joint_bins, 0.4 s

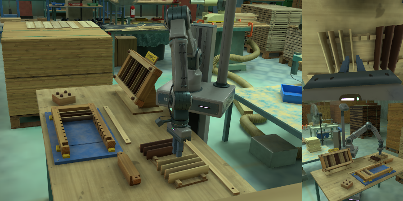R joints -5 47 14 102 -19 34 70, 557 141 76, -1 0 -100, -63 -78 1, 20. Torso joints 612. Base. Camera 1730 534 754, -86 -38 -35, -42 91 4

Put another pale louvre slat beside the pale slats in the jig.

125 139 123 129 125 113 130 46 128 128 128 128
